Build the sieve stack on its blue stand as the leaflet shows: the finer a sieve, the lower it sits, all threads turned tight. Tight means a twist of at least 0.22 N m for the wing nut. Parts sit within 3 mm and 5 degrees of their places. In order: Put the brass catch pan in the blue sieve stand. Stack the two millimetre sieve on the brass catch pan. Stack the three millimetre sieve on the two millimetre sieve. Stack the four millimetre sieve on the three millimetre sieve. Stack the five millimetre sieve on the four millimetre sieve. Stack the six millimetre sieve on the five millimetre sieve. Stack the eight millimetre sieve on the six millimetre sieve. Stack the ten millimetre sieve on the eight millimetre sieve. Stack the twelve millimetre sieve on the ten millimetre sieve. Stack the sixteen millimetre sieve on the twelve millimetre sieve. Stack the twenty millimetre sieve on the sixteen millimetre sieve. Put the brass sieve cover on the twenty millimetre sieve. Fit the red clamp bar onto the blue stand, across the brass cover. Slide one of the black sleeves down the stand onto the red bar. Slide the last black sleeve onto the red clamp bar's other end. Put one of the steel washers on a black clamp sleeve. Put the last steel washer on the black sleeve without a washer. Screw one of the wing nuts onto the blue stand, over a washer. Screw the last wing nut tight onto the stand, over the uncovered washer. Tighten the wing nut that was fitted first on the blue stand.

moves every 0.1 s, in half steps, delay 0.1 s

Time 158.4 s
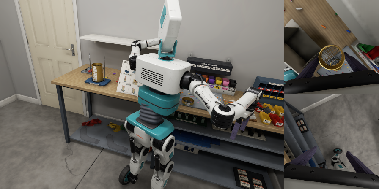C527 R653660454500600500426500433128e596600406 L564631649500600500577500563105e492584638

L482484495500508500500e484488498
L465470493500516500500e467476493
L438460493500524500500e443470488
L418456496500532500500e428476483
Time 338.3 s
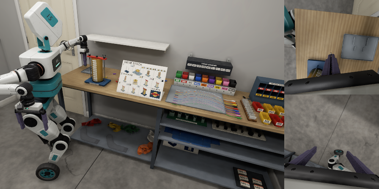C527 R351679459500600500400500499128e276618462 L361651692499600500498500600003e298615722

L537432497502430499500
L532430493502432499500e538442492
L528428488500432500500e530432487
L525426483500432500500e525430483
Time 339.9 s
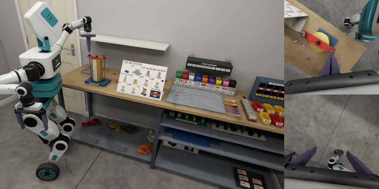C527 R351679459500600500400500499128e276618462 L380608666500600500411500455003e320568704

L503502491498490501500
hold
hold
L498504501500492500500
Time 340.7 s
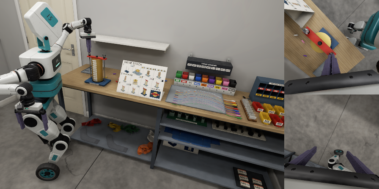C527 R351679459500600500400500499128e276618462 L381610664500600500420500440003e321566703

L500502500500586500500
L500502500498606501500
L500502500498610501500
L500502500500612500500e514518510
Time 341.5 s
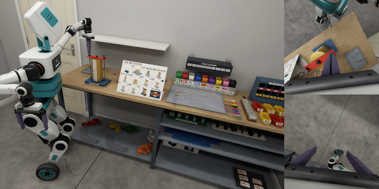C527 R351679459500600500400500499128e276618462 L381610664500600500431500573003e327573706

L500502500500610500500e504506502
L500502500498610501500e501502502
L500502500500612500500e500502500
L500502500500612500500e501502502
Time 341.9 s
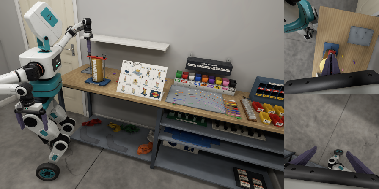C527 R351679459500600500400500499128e276618462 L381610664500600500508500600003e328575707

L500502500500610500500e500500500
L498502501500610500500e500500500
L498502501501612502500e499498498
L498502501501612502500e500500500
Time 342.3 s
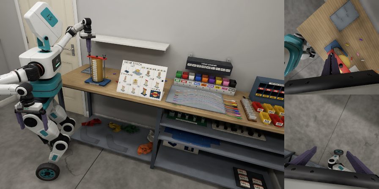C527 R351679459500600500400500499128e276618462 L381611664500600500585500553003e328575707

L500502500500610500500e500500500
L500502500501610502500e502500499
L500502500501612502500e500498500
L500502500500612500500e500500500
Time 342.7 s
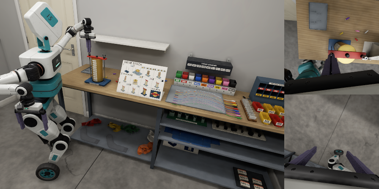C527 R351679459500600500400500499128e276618462 L381611664500600500599500483003e328575707

L500502500500610500500e503504501
L500502500500610500500e502502499
L500502500500612500500e503500501
L500500500500612500500e500498500
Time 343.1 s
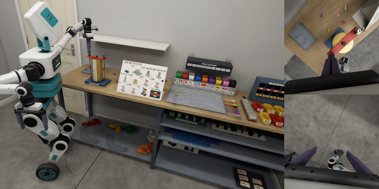C527 R351679459500600500400500499128e276618462 L381611664500600500544500410003e328575707

L500500500500610500500
L500500500500610500500e511510502
L500500500500606500500
L500498500500580500500
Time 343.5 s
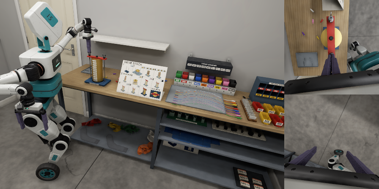C527 R351679459500600500400500499128e276618462 L381611664500600500474500403003e329576708

L500494500500550500500e503498498
L500494500500524500500
hold
hold
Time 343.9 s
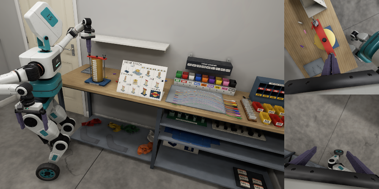C527 R351679459500600500400500499128e276618462 L381611664500600500444500417003e330577708

L500494500500500500540
L500494500500500500540
L500494500502500499540
L500494500502500499540
L500498500500500500531
hold
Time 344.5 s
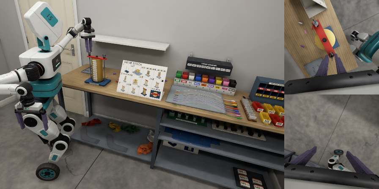C527 R351679459500600500400500499128e276618462 L381610664501600500444500417037e330577708

L500502500500492500500
L499500498501454502500
L500500500501412502500e488486493
L500500500500394500500
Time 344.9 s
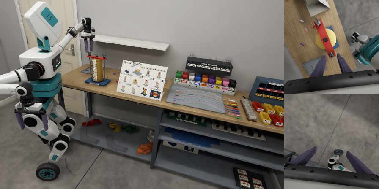C527 R351679459500600500400500499128e276618462 L381610664500600500457500410046e330577708

L500500500499390498500e482482495
L500500500500390500500
L500500500500390500500
L500500500500388500500e483482492
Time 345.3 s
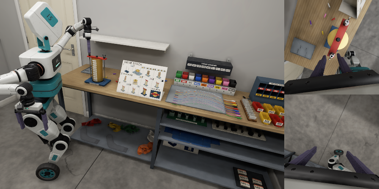C527 R351679459500600500400500499128e276618462 L381610664500600500536500407046e327573706

L500500500500388500500
L500498500500390500500e483480489
L500500500500390500500
L500500500500390500500
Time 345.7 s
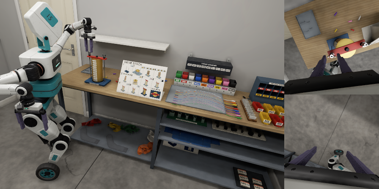C527 R351679459500600500400500499128e276618462 L381610664500600500597500474046e323568704

L500500500500390500500e492492496
L500500500502390499500e500502500
L500500500502390499500
L500500500500390500500e501502502
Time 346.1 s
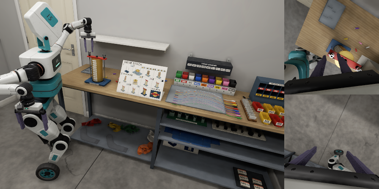C527 R351679459500600500400500499128e276618462 L381610664500600500589500545046e322567703

L500498500499388498500
L500500500500388500500e499500503
L499500498500390500500e504502502
L502502499500390500500
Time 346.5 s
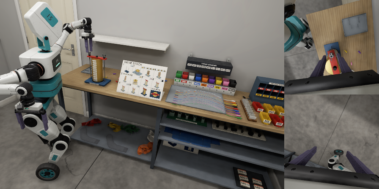C527 R351679459500600500400500499128e276618462 L381610664500600500527500596046e322567703

L500500500500390500500e500502500
L500498500500390500500e503504501
L501500502500388500500e504504502
L500500500500388500500
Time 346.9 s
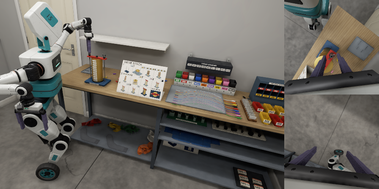C527 R351679459500600500400500499128e276618462 L381610664500600500439500579046e322568703

L500500500500390500500e499498498
L500500500501390502500e503502501
L500502500501390502500
L500500500500390500500
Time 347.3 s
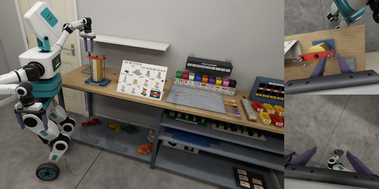C527 R351679459500600500400500499128e276618462 L381610664500600500402500518046e322567703

L499500498502394499460e497498499
L500502500500420500460
L501506502500450500460
L500502500500476500500
